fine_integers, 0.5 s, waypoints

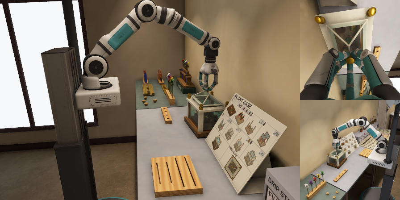R 676 76 1070, -5 2 -100, -47 88 4, 17, tips 0 -16 146, 16 -5 147, 10 14 146, -9 13 146, -15 -5 146. Base. Camera 159 -1136 1430, 14 94 -31, 99 -16 -5
67629,7571,106959,7505,-30088,-480,1678,0,-1619,14580,1614,-514,14675,996,1363,14641,-920,1320,14638,-1493,-475,14628,0,0,0

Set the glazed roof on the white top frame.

67490,7666,106181,7566,-30346,-118,1451,0,766,12986,-1868,594,11882,-1100,-1513,11951,1162,-1564,11859,1790,613,11945,-8,6,0
